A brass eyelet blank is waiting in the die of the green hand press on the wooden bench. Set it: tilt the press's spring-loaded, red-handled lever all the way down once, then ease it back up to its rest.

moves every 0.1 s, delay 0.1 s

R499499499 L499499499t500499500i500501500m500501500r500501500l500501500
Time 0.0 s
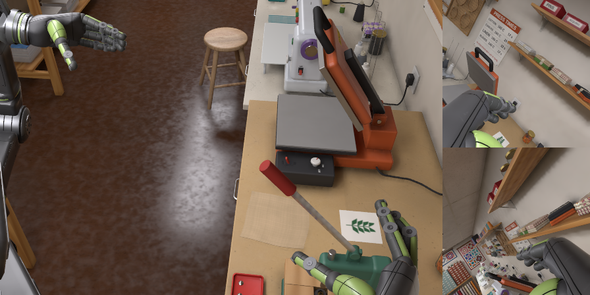C541 R538609333465514593587469537096t515488623i521606624m504606625r487607622l472604602e505669239 L443608440573532440436504423096t515512623i521394624m504394625r487393622l472396602e374667461

L503500498501501499500t500489501i500512501m500512500r500512500l500509505
R498499500 L510502496503502498500i500513501l500508504
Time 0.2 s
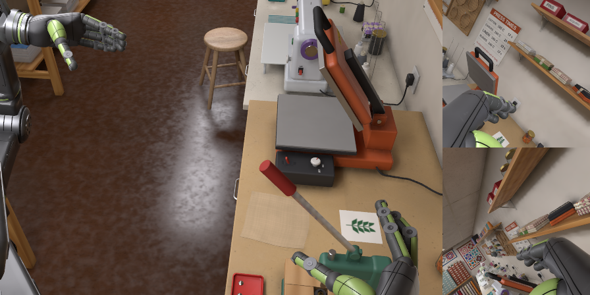C541 R538609333465514593588469537096t515488623i521606624m504606625r487607622l472604602e505669239 L443608440573532440436504424096t515511623i521396625m504394625r487394622l472397603e374667461

L523506493507505497500t500485501i500513501m500512500r500512500
L538510489510508495500t500492500i500501500m500506500r500506500l501508503
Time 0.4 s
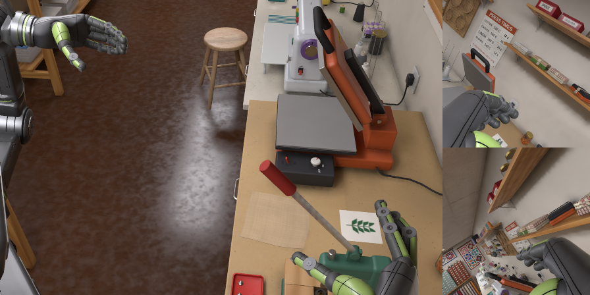C541 R537609333465514593588469537096t515488623i521606624m504606625r487607622l472604602e504669239 L446609439573533440434508425082t515502624i521406625m504404625r487404622l472404607e376668461

L546512486512510494500t500490501i500505500m500503500r500507500
L548513484513510493500t500496500m500505500l500504501
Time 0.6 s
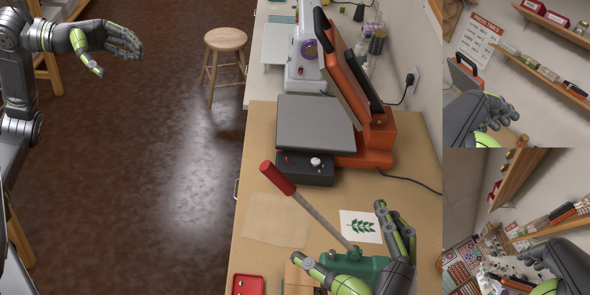C541 R537609333465514593588469537096t515488623i521606624m504606625r487607622l472604602e504669239 L456611436569535437429517431073t515496624i521408626m504408625r488408622l473410609e381670461

R499499499 L547513483513510493500i500504500m500505500r500504500
L546513483512511493500t500497500m500501500r500502500
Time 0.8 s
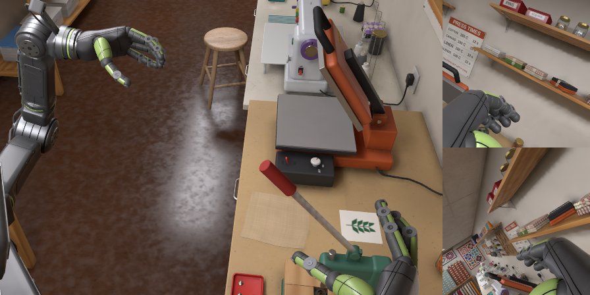C541 R538609334465514593588469537096t515488623i521606624m504606625r487607622l472604602e505669239 L467615432566538435425527440066t515492625i521412626m504410625r488411622l473414610e389674461

L545513483512510493500t501484499i500508500m500504500
L545515482513510493500t500499500i500501500m500501500l499496499
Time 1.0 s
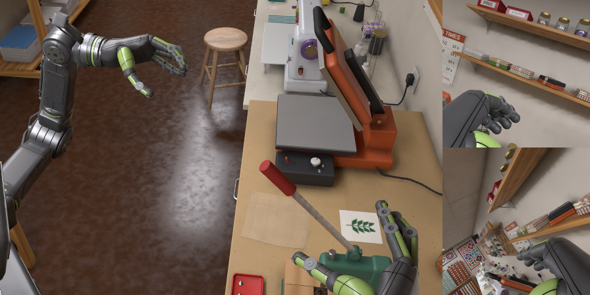C541 R538609333465514593588469537096t515488623i521606624m504606625r487607622l472604602e504669239 L475617430563540434422534447065t515492625i521412626m504412625r488412622l474415610e397676460

L544516481513510493500t500493500i500505500m500505500
L544516481512510493500t499509500i500497500m499500500l499498499
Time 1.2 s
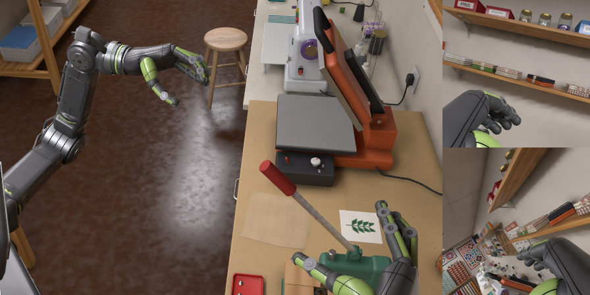C541 R538609333465514593588469537096t515488623i521606624m504606625r487607622l472604602e504669239 L485621426560544433421543457053t516483624i521417626m504414625r488413622l473415610e405679457

L543516480513510493500m500499500l499498499
L541518479513510493500m500498500
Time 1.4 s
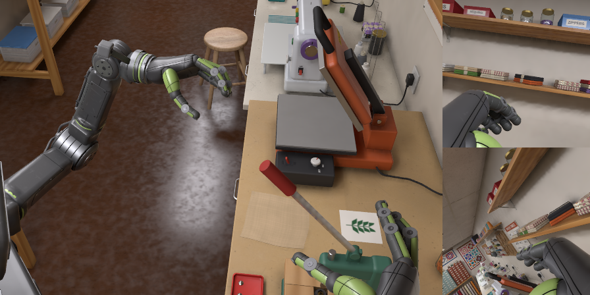C541 R538609333465514593588469537096t515488623i521606624m504606625r487607622l472604602e504669239 L497625420556548432420553471057t515487625i521416626m504415625r488413622l473413610e412681454

L539519476513510493500l499496499
L537521474512510493500
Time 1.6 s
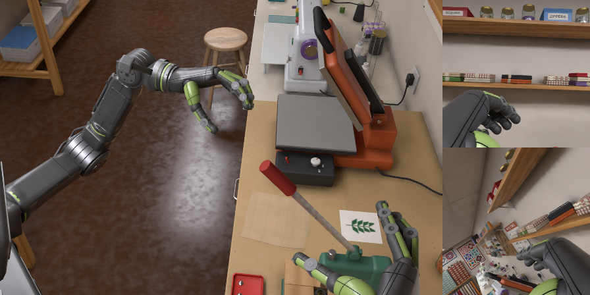C541 R538609333465514593588469537096t515488623i521606624m504606625r487607622l472604602e504669239 L507630415553552433421559483063t515492625i521414626m504413625r488413622l473414610e419682451

L528518478510508494500l499496499
L516513485507505496500l500499499
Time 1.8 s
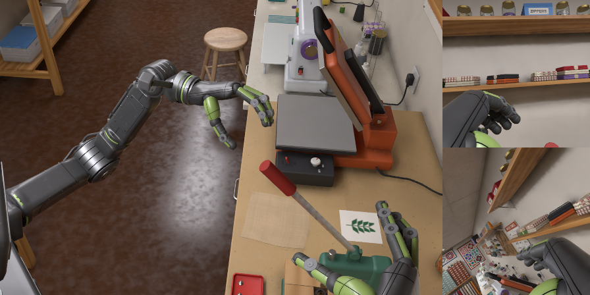C541 R538609333465514593588469537096t515488623i521606624m504606625r487607622l472604602e504669239 L515635409550555434423564495063t515492624i521414626m504413625r488413622l472411609e426684446

L505507492504502498500
L499501497l500501500
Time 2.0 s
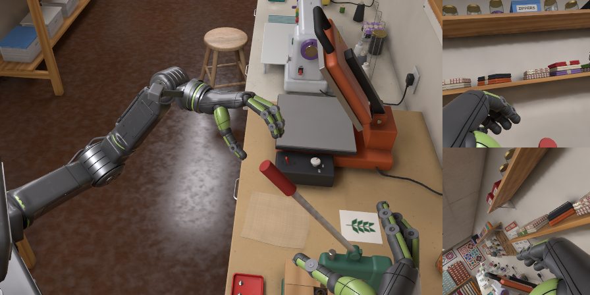C541 R538609333465514593588469537096t515488623i521606624m504606625r487607622l472604602e504669239 L518637407550557435424566500064t515492624i521414626m504413625r488413622l472411609e429685444

hold
hold
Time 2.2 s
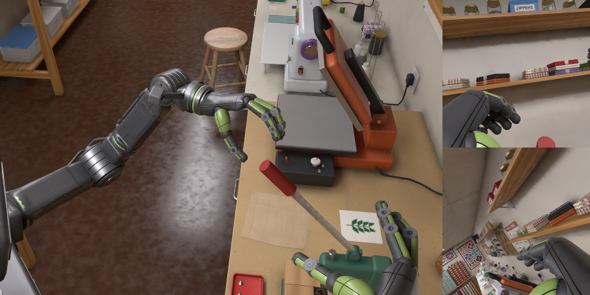C541 R538609333465514593588469537096t515488623i521606624m504606625r487607622l472604602e504669239 L518638406550557435425566501064t515492624i521414626m504413625r488413622l472411609e429685444

hold
hold
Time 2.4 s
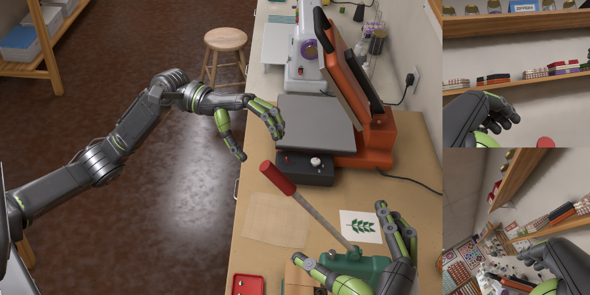C541 R538609333465514593587469537096t515488623i521606624m504606625r487607622l472604602e504669239 L518638406550557435425566500064t515492624i521414626m504413625r488413622l472411609e429685444

hold
L497498501
hold
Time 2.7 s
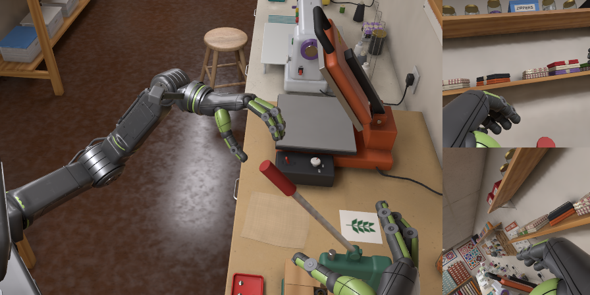C541 R538609333465514593588469537096t515488623i521606624m504606625r487607622l472604602e504669239 L518638406550557435425566500064t515492624i521414626m504413625r488413622l472412609e429685444

hold
hold
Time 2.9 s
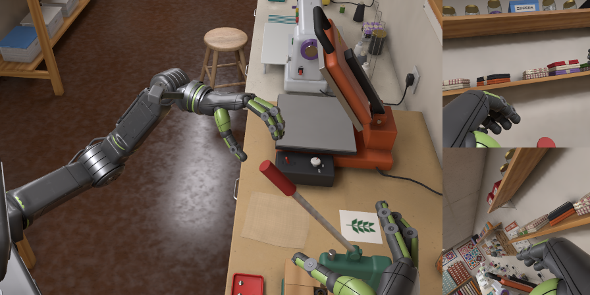C541 R538609333465514593588469537096t515488623i521606624m504606625r487607622l472604602e504669239 L518637406550557435425566500064t515492624i521414626m504413625r488413622l472412609e429685444

L503503493t500496500i500504500m500505500r500505500l500505500
L509509486
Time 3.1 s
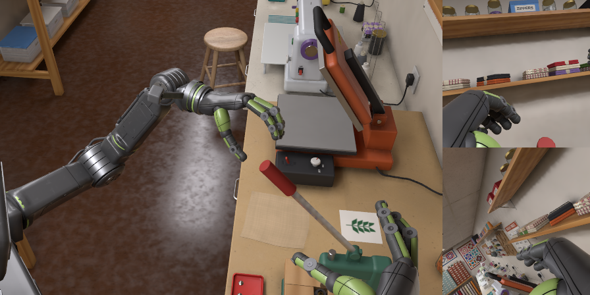C541 R538609333465514593587469537096t515488623i521606624m504606625r487607622l472604602e504669239 L518637406550557435425566500064t515492624i521414626m504413625r488413622l472412609e429685444

L516516478t500496500i500504500m500505500r500505500l500505500
L519520472t500496500i500505500m500505500r500505500l500505500e509508490
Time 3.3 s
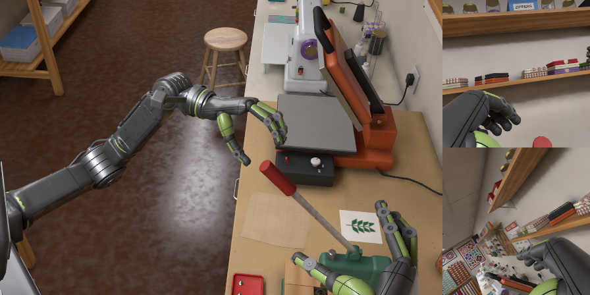C541 R538609333465514593587469537096t515488623i521606624m504606625r487607622l472604602e504669239 L520639403550557435425566500058t515490624i521417626m504417625r488416622l472416609e430686442

L518520474t500496500m500505500r500505500l500505500e505503495
L514517480t500496500i500505500m500505500r500505500l500505500e502500498
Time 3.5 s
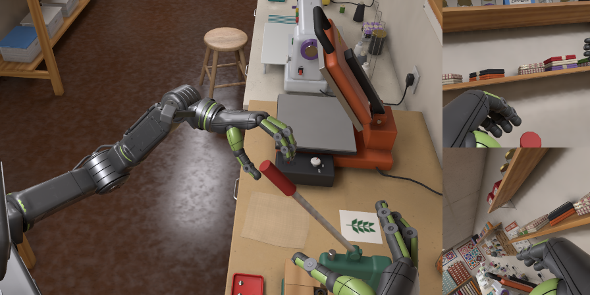C541 R538609333465514593588469537096t515488623i521606624m504606625r487607622l472604602e504669239 L525644397550557435425566500054t515488625i521419626m504419625r488419622l472418609e433688440

L508511488500500499500t500496500i500505500m500505500r500505500l500505500e501498500
L504506493t500496500i500506500m500505500r500505500l500505500e500497501
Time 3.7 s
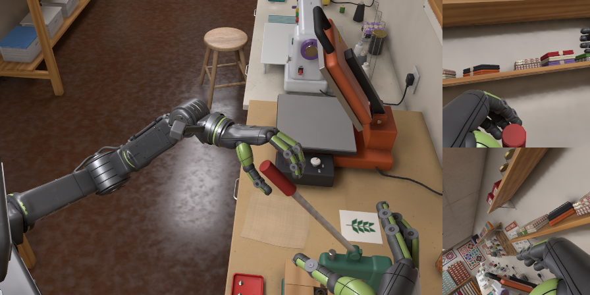C541 R538609333465514593588469537096t515488623i521606624m504606625r487607622l472604602e504669239 L528647393550558435425566501050t515486625i521421626m504422625r488421622l472421609e433688440

L501503497t500496500i500506500m500505500r500505500l500505500
Lt500496500i500506500m500505500r500505500l500505500
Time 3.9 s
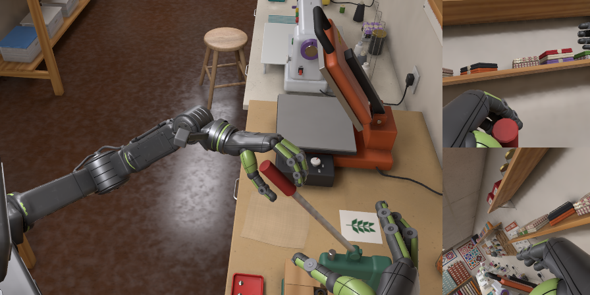C541 R538609333465514593588469537096t515488623i521606624m504606625r487607622l472604602e505669239 L530650391550557435425566501043t515483625i521425626m504426625r488425622l472425609e433687440

Lt500495500i500506500m500505500r500505500l501505500
Lt500495500i500506500m500505500r500505500l501505500
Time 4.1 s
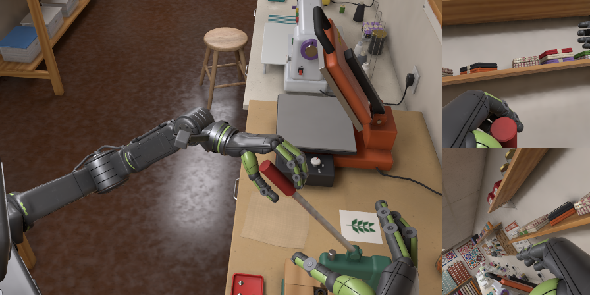C541 R538609333465514593587469537096t515488623i521606624m504606625r487607622l472604602e504669239 L530650390550557435425566501037t515481625i521429626m504429625r488428622l472428609e433687440

Lt500495500i500506500m500505500r500505500l500505500
Lt500495500i500506500m500505500r500505500l500505500
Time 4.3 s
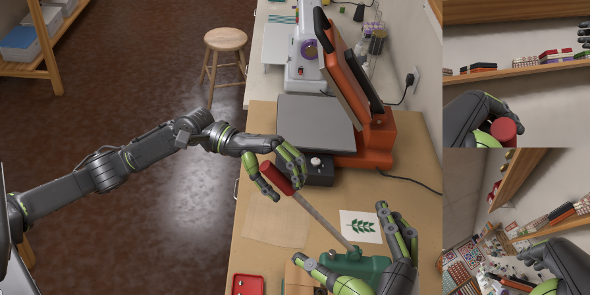C541 R538609333465514593587469537096t515488623i521606624m504606625r487607622l472604602e504669239 L530650390550557435425566501033t515479625i521431626m504431625r488430622l472430609e433687440

Lt500495500i500506500m500505500r500505500l500505500
Lt500495500i500506500m500505500r500505500l500505500
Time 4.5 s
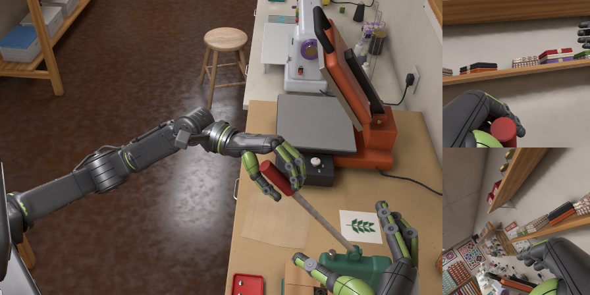C541 R538609333465514593588469537096t515488623i521606624m504606625r487607622l472604602e504669239 L530650390550557435425566501025t515475625i521436626m504435625r488434622l472434609e433687440

Lt500495500i500506500m500505500r500505500l500505500
Lt500495500i500507500m500505500r500505500l500505500
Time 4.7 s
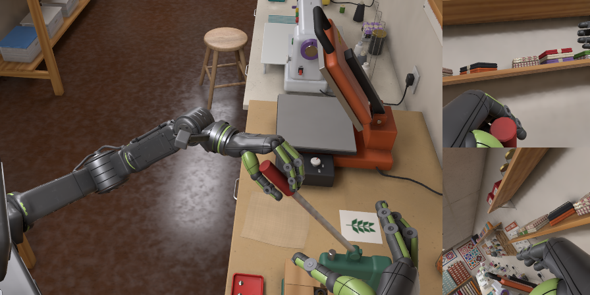C541 R538609333465514593588469537096t515488623i521606624m504606625r487607622l472604602e504669239 L530650390550557435425566501019t515472625i521440626m504438626r488437622l472437609e433687440

Lt500494500i500507500m500506500r500505500l500505500
L496501500500500499500t500494500i500507500m500506500r500501500l500505500
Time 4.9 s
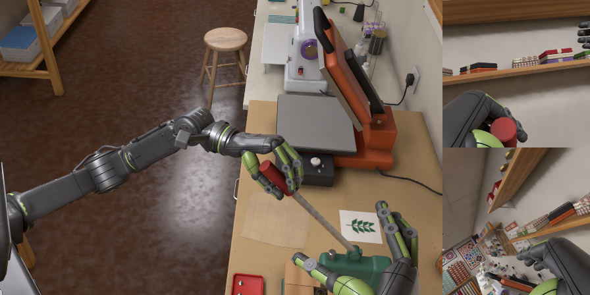C541 R538609333465514593588469537096t515488623i521606624m504606625r487607622l472604602e504669239 L530650390550557435425566501013t515470625i521443626m504441626r488440622l472440609e433687440

L491505501500500496500t500499499m500506499l500505500
L485513502499500492500t500495499i500504499m500502499r500503499l500507500
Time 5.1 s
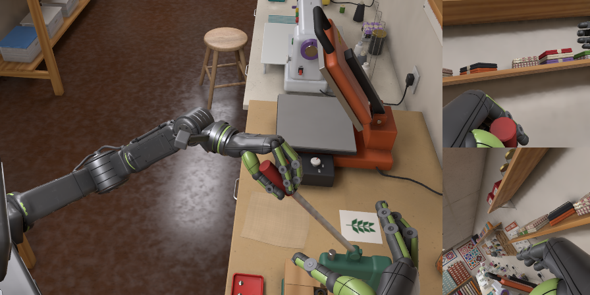C541 R538609333465514593588469537096t515488623i521606624m504606625r487607622l472604602e504669239 L530650390550557435426567501007t515467625i521447626m504444626r487440622l472443609e432688440

L479521504498500488500t501487496i499506497m500503498r500504498
L475527505498500485500t502479493i499508496m500504497r500504498
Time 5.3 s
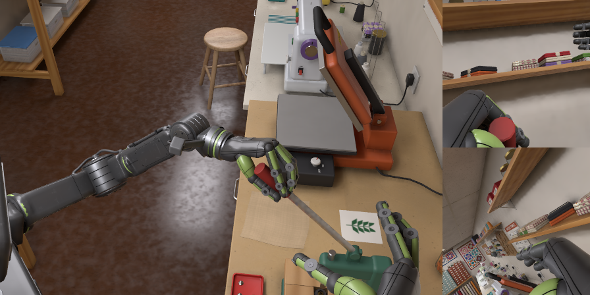C541 R538609333465514593588469537096t515488623i521606624m504606625r487607622l472604602e504669239 L528652390553555435428570501005t515468625i521450626m504445626r487440622l472445609e429693441

L474532505498500484500t502479492i499508496m500506497r501505498
L476536505497501484500t501482493i500508497m501508496l501501500
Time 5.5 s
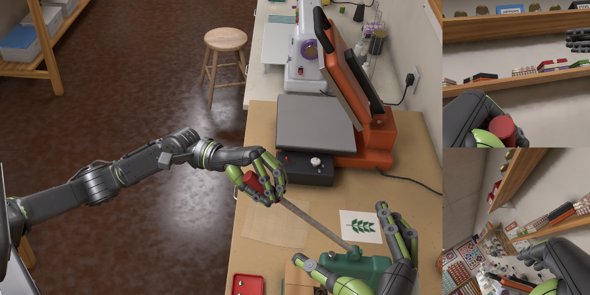C541 R538609333465514593587469537096t515488623i521606624m504606625r487607622l472604602e504669239 L522658391560546434438579499000t516463624i520452624m504444626r487439622l472450609e424703441

L479538504497501483500t501485494m501509496r501507497
L482539504498500484500i499510496
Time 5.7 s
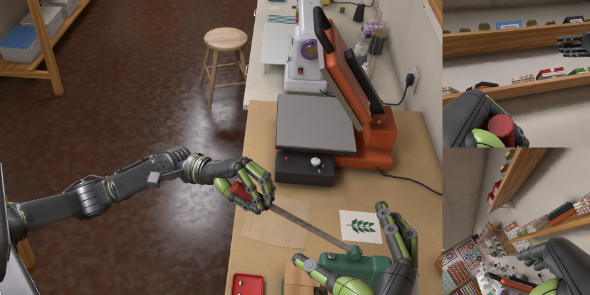C541 R538609333465514593587469537096t515488623i521606624m504606625r487607622l472604602e505669239 L517665391565537433449586498000t516461623i521451625m504444626r487439622l472450609e417714438

L485539504498501485500i498510495
L488538504497501485500r501506498
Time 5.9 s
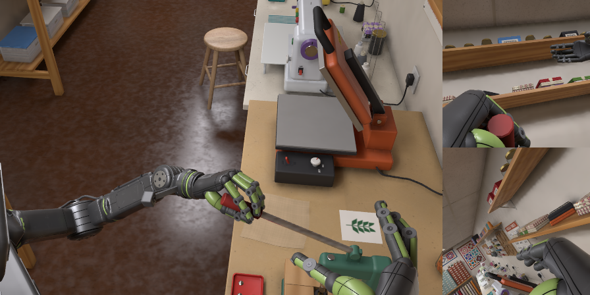C541 R537609333465514593587469537096t515488623i521606624m504606625r487607622l472604602e505669240 L513673392569527433461592497000t516461623i522452625m504445625r487439622l473451609e412726430

L490536503497500486500e491530455
L493531503498500489500i499509496e492518469
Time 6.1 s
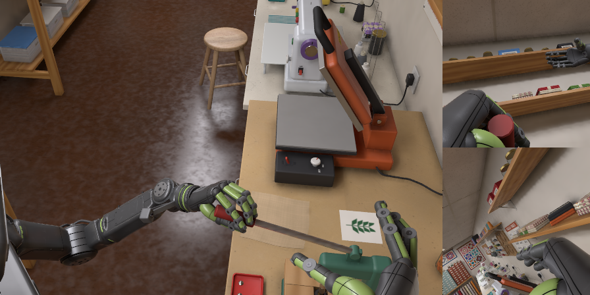C541 R537609333465514593587469537096t515488623i521606624m504606625r487607622l472604602e505669240 L511678392571520432470595496000t516462623i521453624m504445625r487439621l473451609e409736418

L496526503499501491500t501485495e497511475
L497522502499501493500
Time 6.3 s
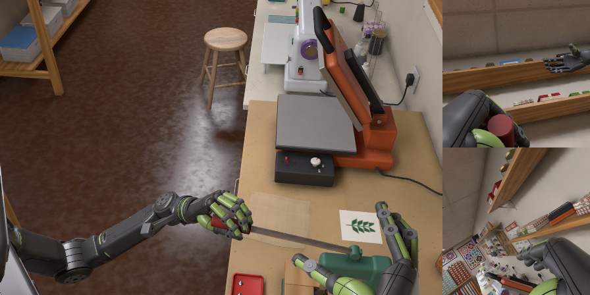C541 R538609333465514593587469537096t515488623i521606624m504606625r487607622l472604602e505669240 L509686392573509432482598493000t516461623i521453624m504445625r487438622l473451609e407740411

L498519502499500495500
L499517502499500496500i498510496
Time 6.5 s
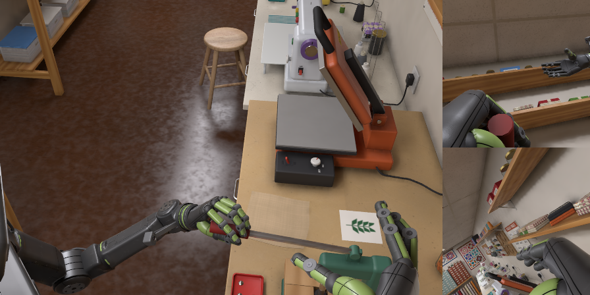C541 R538609333465514593587469537096t515488623i521606624m504606625r487607622l472604602e505669239 L508690393573504432489599493000t516461623i522453624m504445626r487438622l473451609e408742406

L500516502499501496500m500510495
L500518502499501498500t502484493i497511495m500508496r501504499
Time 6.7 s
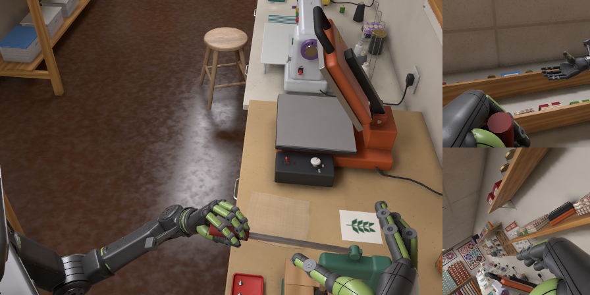C541 R537609333465514593587469537096t515488623i521606624m504606625r487607622l472604602e505669239 L508691393574500432493599492000t516459623i523451625m504444626r487437622l473451609e408742403

L500521502499500498500t501486494
L500522502
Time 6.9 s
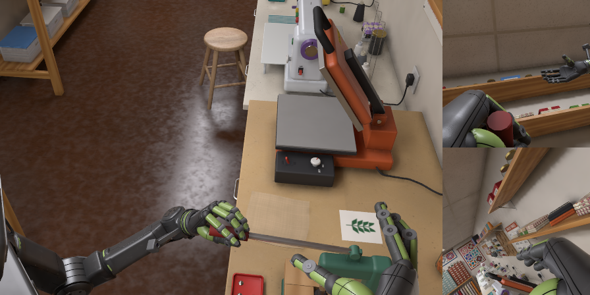C541 R537609332465514593587469537096t515488623i521606624m504606625r487607622l472604602e504669239 L508692393573498432496600492000t516457622i523448626m504444626r487437622l473451609e409742402

Lr501505498
hold
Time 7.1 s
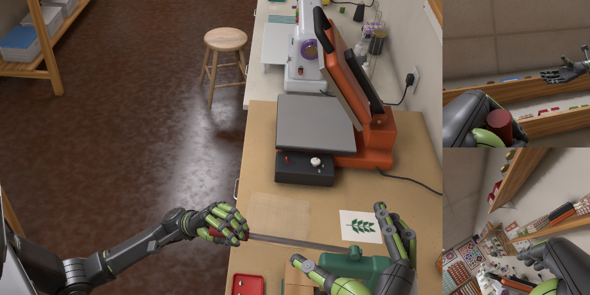C541 R537609333465514593587469537096t515488623i521606624m504606625r487607622l472604602e504669239 L508692393573497432498600493000t516454621i521445626m504442626r487434623l473451609e410742401

hold
L501514503498499501500r501505498
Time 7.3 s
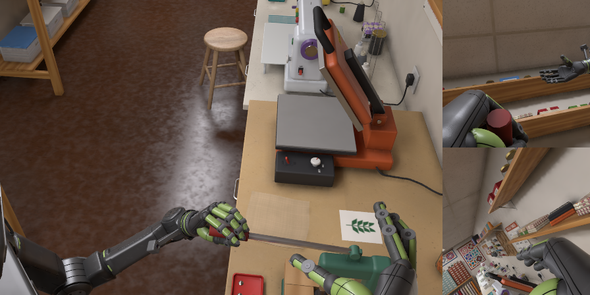C541 R537609333465514593587469537096t515488623i521606624m504606625r487607622l472604602e504669239 L508693393573498431497600493000t516454621i521445626m504442627r487434622l473451609e410742402

L501507503499499504500
L502496503499499507500i499517494e491497519
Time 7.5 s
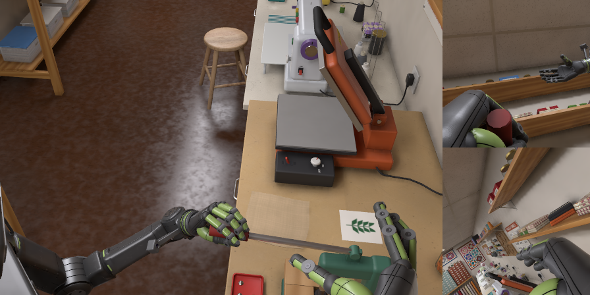C541 R537609332465514593587469537096t515488623i521606624m504606625r487607622l472604602e504669239 L508693392573498431496600493000t516454621i521445626m504442627r487433622l473451609e409742403

L504484503499499511500r500504499e491491534
L506473503499499512500i499513495m500508497e498484539
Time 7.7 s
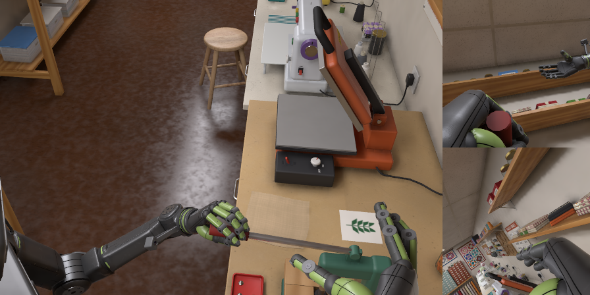C541 R537609333465514593587469537096t515488623i521606624m504606625r487607622l472604602e505669239 L508691392573504432490599494000t515455621i521448626m504443626r487433622l473451609e407741407

L507469503500499513500t502487494m500507497r500502499e503478540
L509470503501499514500t502486494r501502499
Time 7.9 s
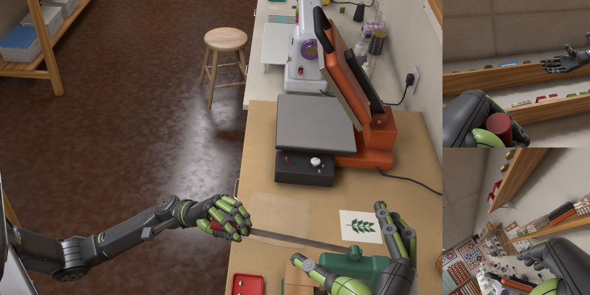C541 R537609333465514593587469537096t515488623i521606624m504606625r487607622l472604602e505669240 L508687392573509432482598495000t515456622i522449626m504444626r487434622l473451609e406738416

L511470503501499514500
L512470503501499513500
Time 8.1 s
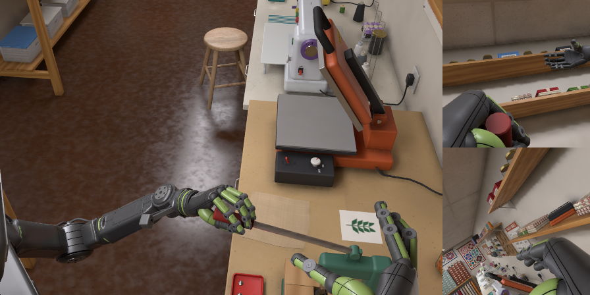C541 R537609333465514593587469537096t515488623i521606624m504606625r487607622l472604602e505669240 L511679392571519432470595496000t515456621i522449626m504444626r487434621l473451609e407731426

L513470503501500513500r500501500
L514471503501500514500
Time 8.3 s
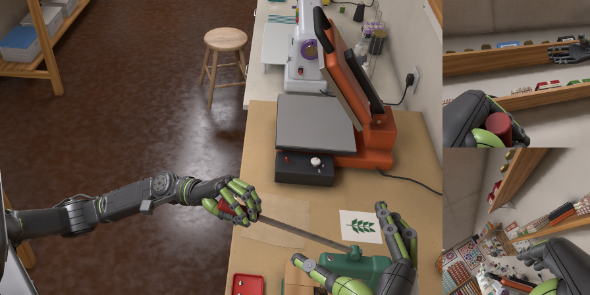C541 R537609333465514593587469537096t515488623i521606624m504606625r487607622l472604602e505669240 L513673391569527432461592497000t515456621i522449626m504445626r488434621l473451609e409721437

L515471503501499514500
L517472503502499513500m500505498e513433521
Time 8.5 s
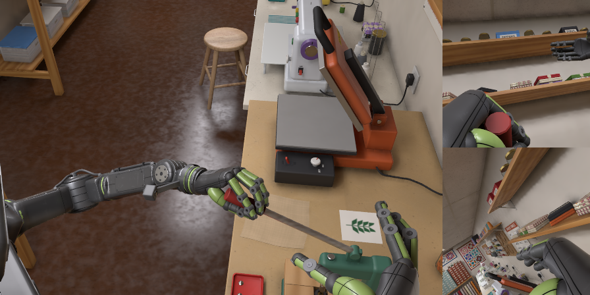C541 R538609333465514593588469537096t515488623i521606624m504606625r487607622l472604602e505669240 L516667391565535432451587498000t515456621i522449626m504445626r488434621l473451609e412706446

L517472503502499513500e515440511
L517475503501498513500e516455502
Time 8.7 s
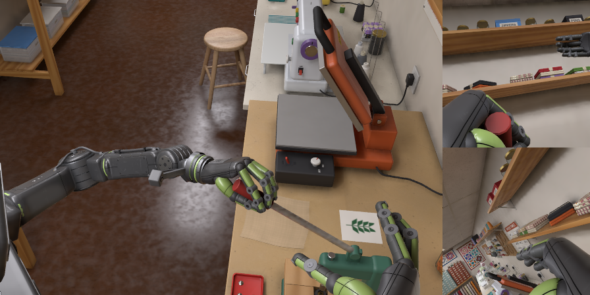C541 R538609333465514593588469537096t515488623i521606624m504606625r487607622l472604602e505669239 L520661390561542433443582500000t516456621i522449626m504445626r488434621l473451609e414692451

L516477503501498511500e518465496
L513481503501499509500e516472494
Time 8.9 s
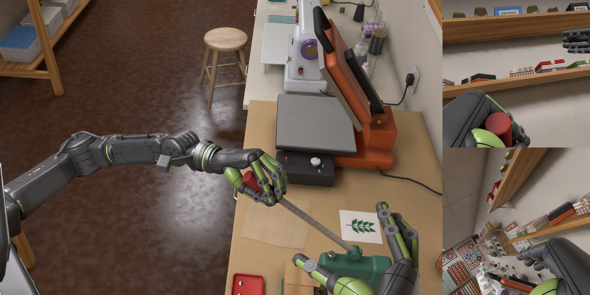C541 R538609333465514593588469537096t515488623i521606624m504606625r487607622l472604602e505669239 L524657390556549434435576500000t516456621i522449626m504445626r488434621l473451609e418682451

L510485504501499507500
L506489504501499505500
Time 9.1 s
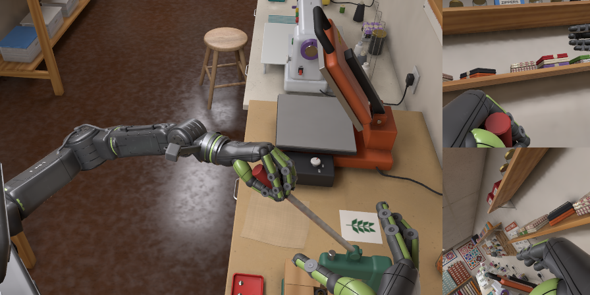C541 R538609333465514593588469537096t515488623i521606624m504606625r487607622l472604602e505669240 L527653389553554434429571501000t515456621i522449626m504445626r488434621l473451609e422676450

L503492505500499503500t503485494i497512495
hold
